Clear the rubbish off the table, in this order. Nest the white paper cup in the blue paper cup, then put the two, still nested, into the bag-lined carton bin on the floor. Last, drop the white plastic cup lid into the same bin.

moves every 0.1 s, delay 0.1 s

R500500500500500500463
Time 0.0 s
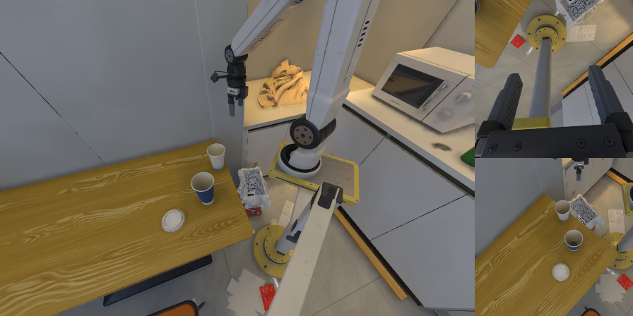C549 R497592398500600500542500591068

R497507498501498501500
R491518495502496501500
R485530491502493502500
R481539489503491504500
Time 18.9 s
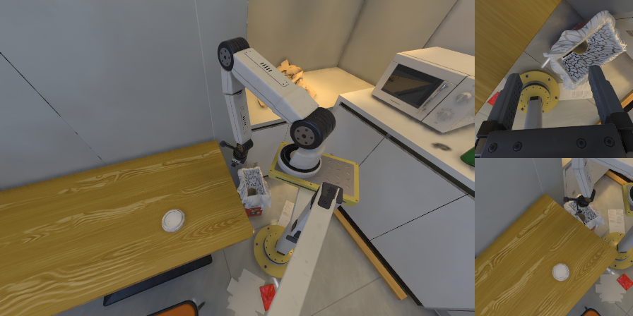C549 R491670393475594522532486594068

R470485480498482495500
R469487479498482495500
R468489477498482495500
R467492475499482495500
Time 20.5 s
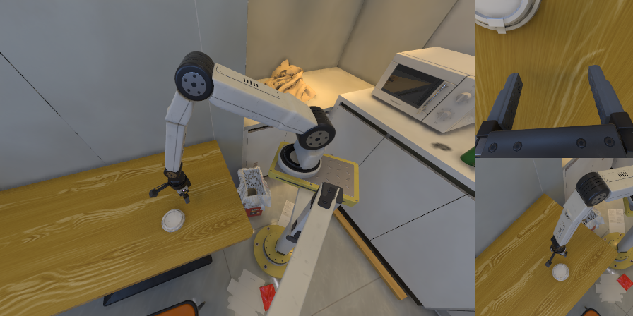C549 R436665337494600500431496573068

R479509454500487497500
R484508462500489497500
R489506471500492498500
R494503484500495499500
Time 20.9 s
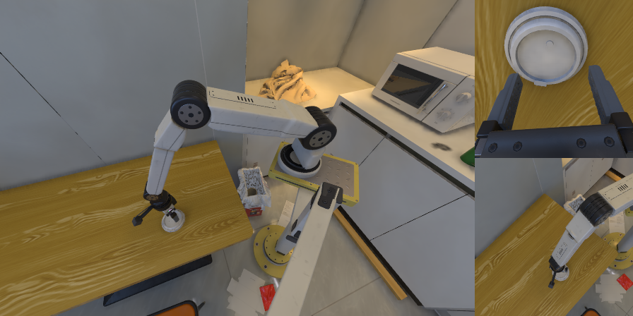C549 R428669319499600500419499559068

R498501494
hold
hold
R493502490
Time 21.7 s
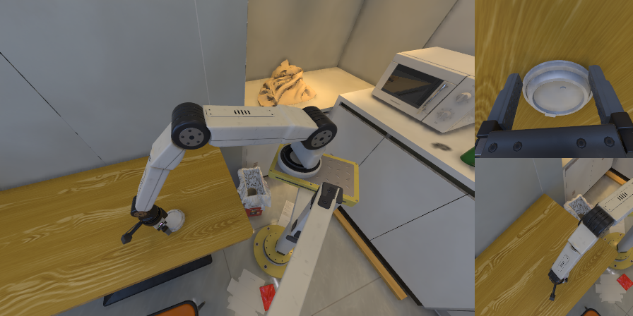C549 R422674309500600500418500557068

R505510508
R512504518
R517501525
R520500530
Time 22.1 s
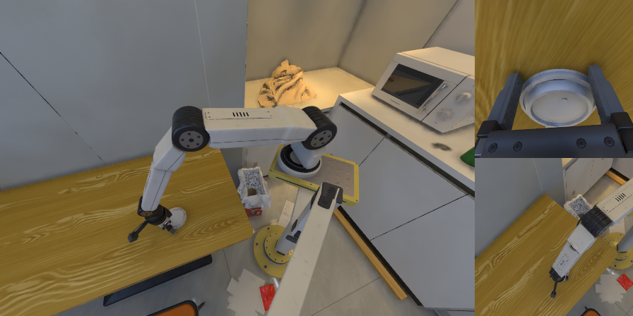C549 R427677316500600500418500557068

R522500532
R522500532
R522500531
R522500531
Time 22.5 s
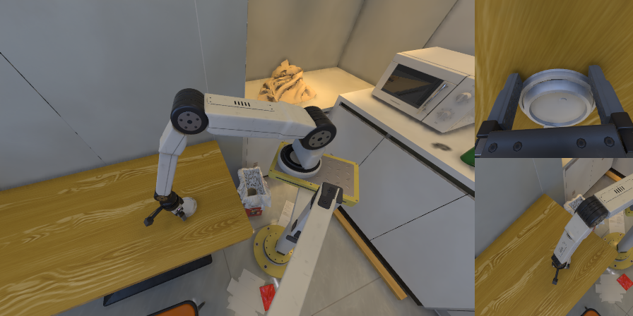C549 R436677329500600500417500557068

R521500530
R521500529
R520500529
R520500530
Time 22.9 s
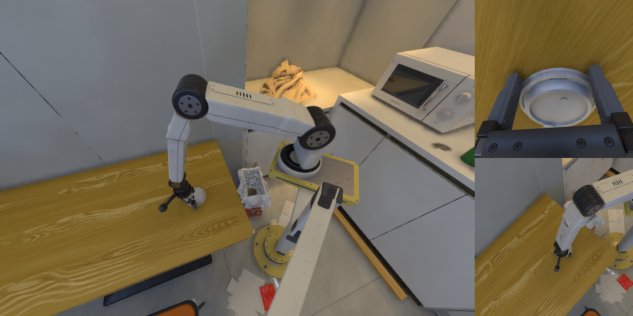C549 R445677342500600500418500557068

R520500530
R521500529
R521500529
R521500530
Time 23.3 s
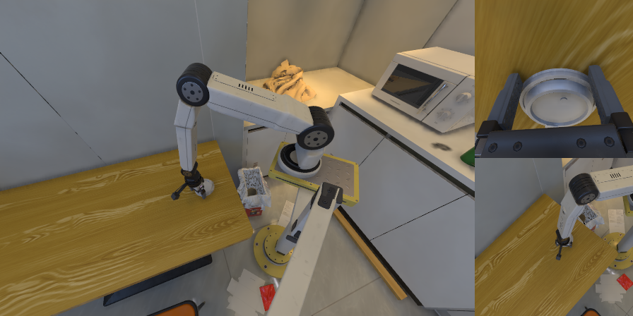C549 R454677355500600500418500557068

R520500530
R520500529
R520500528
R520500528
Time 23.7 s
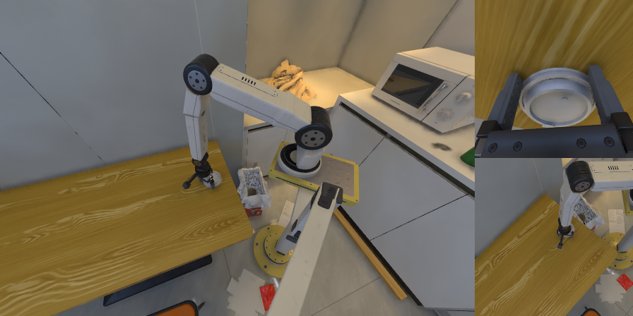C549 R462677367500600500418500557068

R519500528
R520501528
R519500528
R517500525
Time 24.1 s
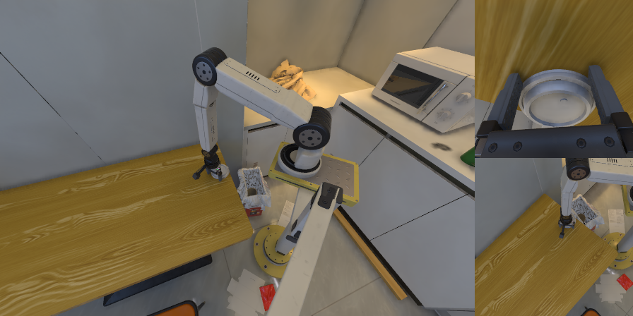C549 R471677379500600500418500557068

R515500521
R509500512
R503500504
hold
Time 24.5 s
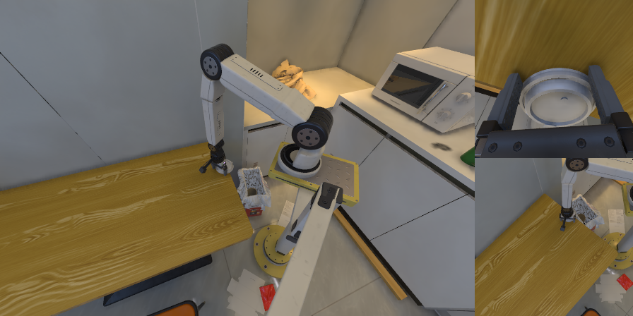C549 R475677385500600500417500557068

hold
hold
R499489499
R500479498501499501482
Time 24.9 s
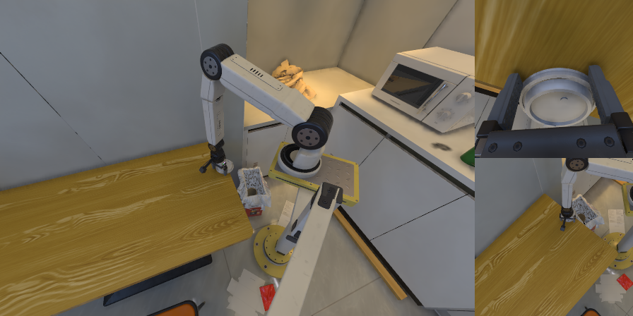C549 R475675385500600500417500556068

R505478498503499505500
R512482499506499510500
R518486500508499515500
R521488501510499518500
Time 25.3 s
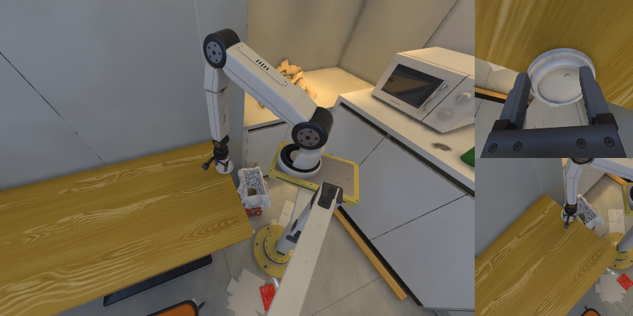C549 R479667385486599508418484554050

R520490502510499520500
R517493504511499521500
R515497504510499522500
R514500505510499522500
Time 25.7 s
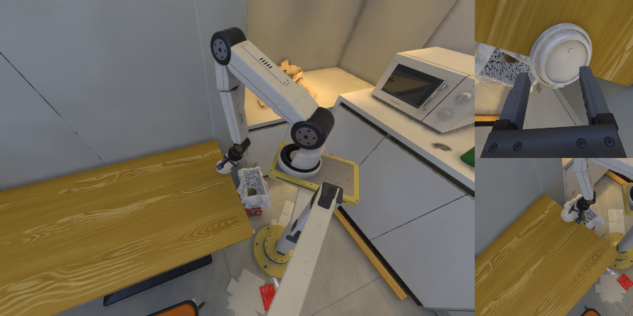C549 R487664386457588521427452549050

R512501507510499522500
R511504509511498523500
R510507510513497525500
R510510511514496526500
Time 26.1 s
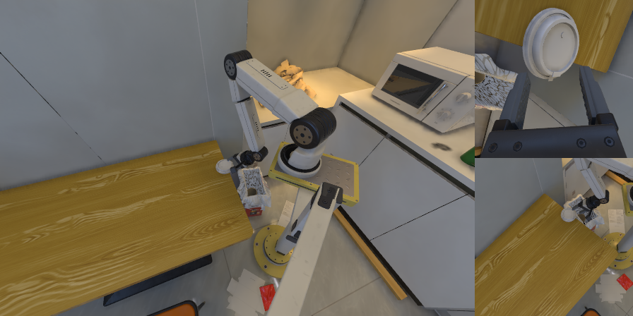C549 R492666389430564532447424536050

R510512512514495525500
R509514513514495524500
R508515512515494522500
R507513510513494517500
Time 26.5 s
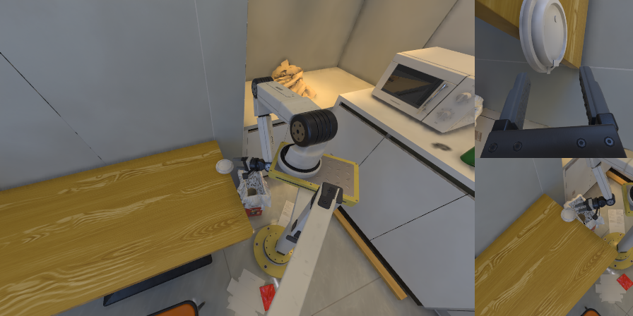C549 R496672395411528535476404515050

R506510507510495512500
R504506504506497507500
hold
hold
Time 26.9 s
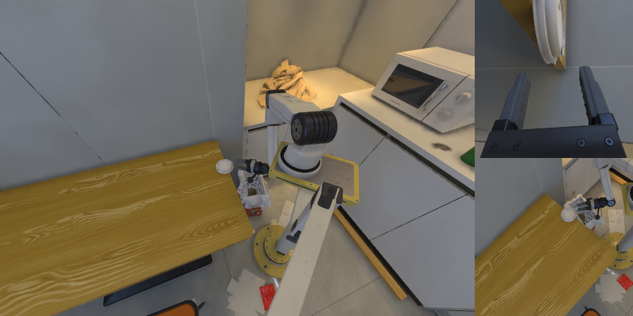C549 R498675397407514533487401504050

R488500501
R478500501
R475500499
R479500499
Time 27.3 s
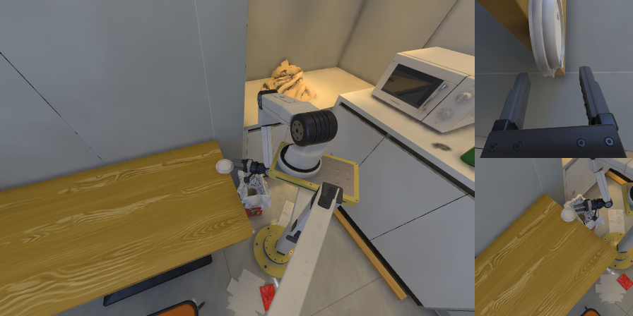C549 R490675397407514533487401505050

R487500499
hold
hold
R500500500500500500460
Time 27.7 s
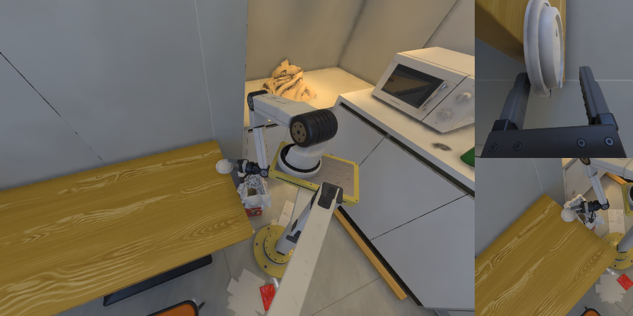C549 R487675396407514533487401505050

R500500500500500500460
R500500500500500500460
R500500500500500500478
hold
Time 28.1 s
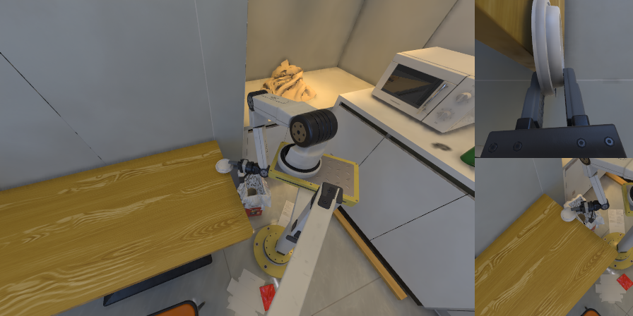C549 R487674396407513533488401504019

hold
R510491501498502499500
R519482504496504498500
R523481509493508499500
R523488512490512500500
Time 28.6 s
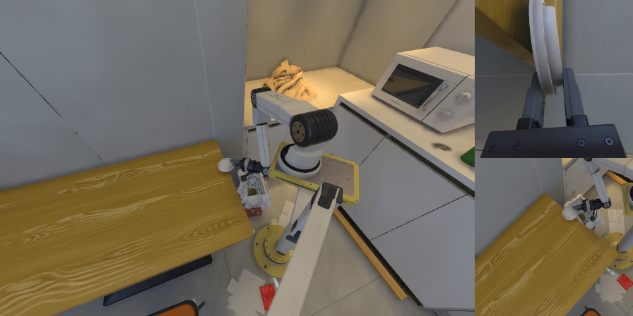C549 R492670398408516537486401509017

R521495513488515500500
R520499512487515499500
R519503512487514499500
R518507511487514500500
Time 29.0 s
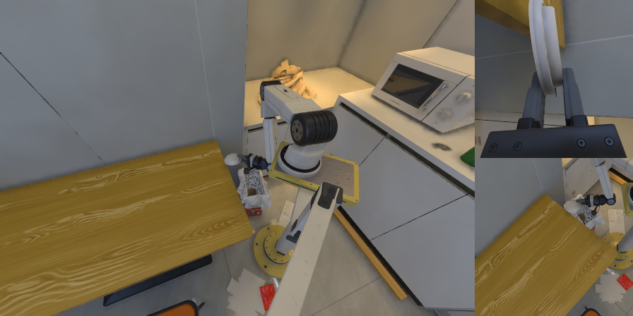C549 R501668403418525551489405529017

R516510510486514500500
R516513510486514500500
R515515510486514500500
R514518509486514500500
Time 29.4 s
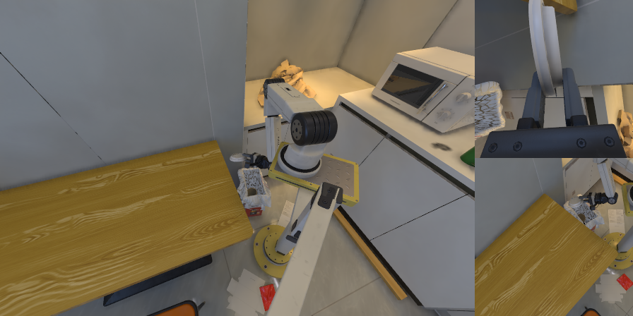C549 R508672408430536561498413549017

R514520509486514500500
R514521509486513500500
R513523509486513500500
R512525508486514500500
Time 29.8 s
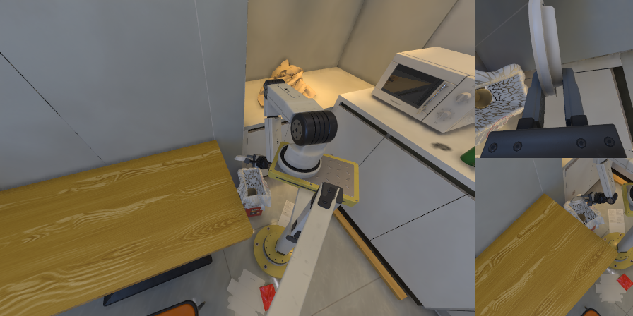C549 R514681412442549565510425565017

R512526507486514500500
R512527508486513500500
R511529508486513500500
R511530507486514500500
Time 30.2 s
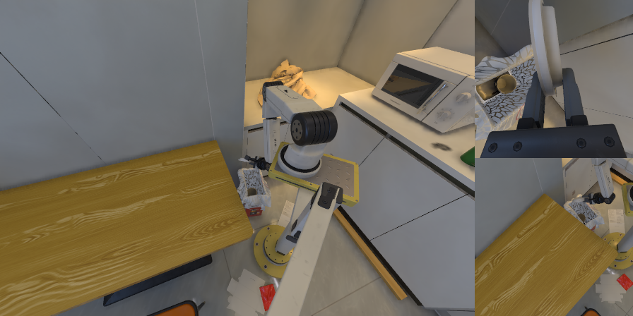C549 R519693415455562564524440576017

R511531507486514499500
R510532507486514499500
R510534507486514499500
R510534507487514499500
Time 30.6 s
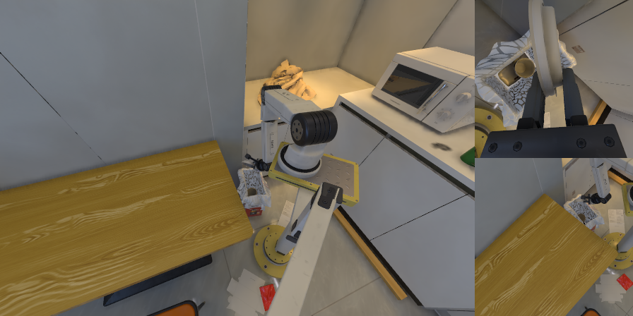C549 R524706418468575558540456580017

R510535506487514499500
R509536507486514499500
R509537507486514499500
R509538506487514499500
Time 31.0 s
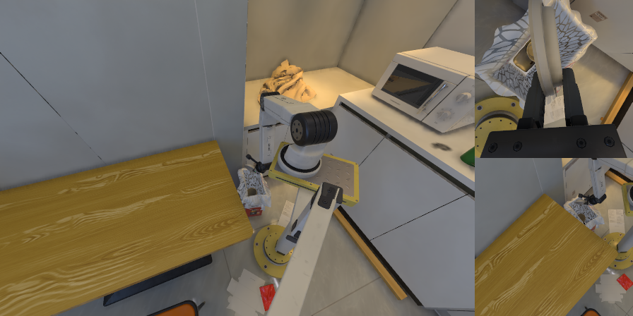C549 R528722421480586547556471577017

R510539506487515498500
R509540506487514498500
R507541505489511498500
R506543504492509498500
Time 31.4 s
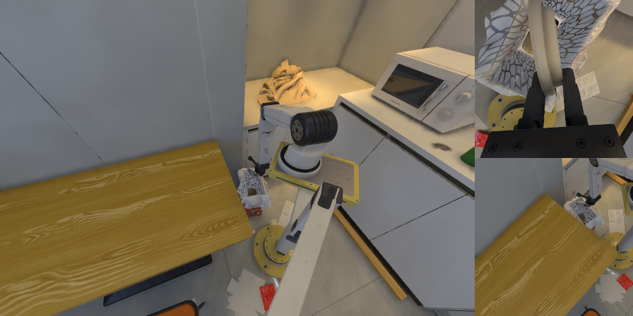C549 R531739424491594533571483568017

R504539502495506498500
R502531501
R500518501
R500507500
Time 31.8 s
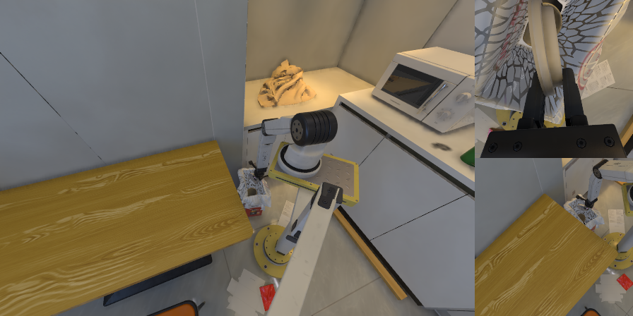C549 R533754425495596527576486564017

hold
hold
R500500500500500500538
hold
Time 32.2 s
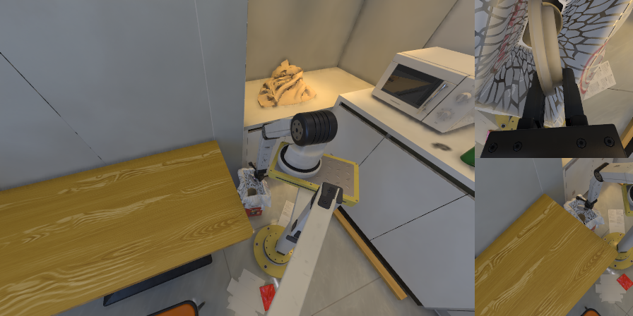C549 R533755425495596527576486564017

hold
hold
R500500500500500500513
R499496501497501500500
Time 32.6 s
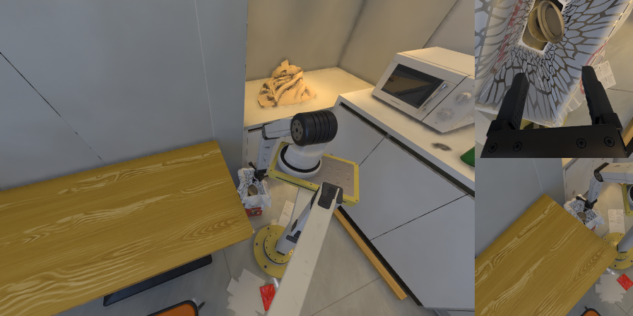C549 R533755425495596527576486564065

R499491501493501499500
R498485502489502499500
R498481501486502498500
R498479502484503497500
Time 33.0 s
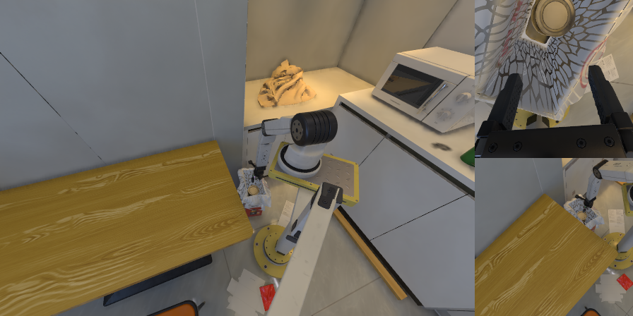C549 R532750425497599516577492563068

R498478501483503497500
R498477501483503497500
R498477502484503496500
R498477502484503496500
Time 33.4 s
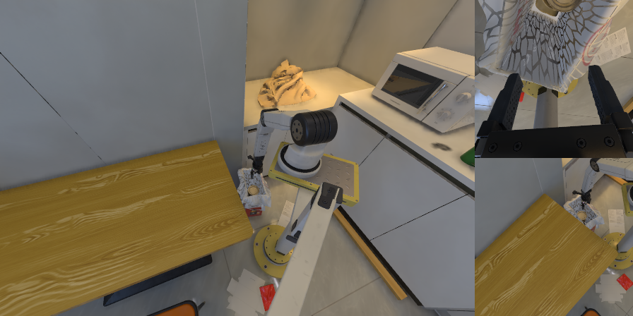C549 R532741426502600491579504561068

R498477502484503496500
R498477502484503496500
R498478501485503496500
R498482501487502496500
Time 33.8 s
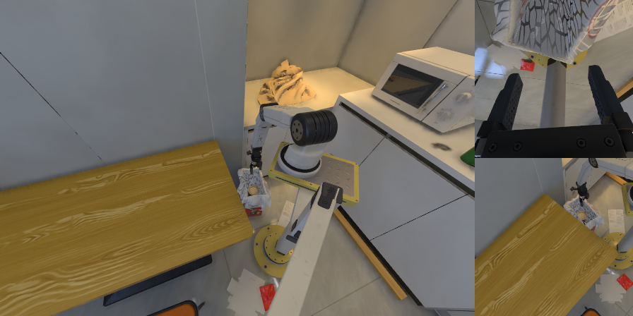C549 R531731426507595468583512555068

R499486501490501497500
R500492500
R500497500498501499500
hold
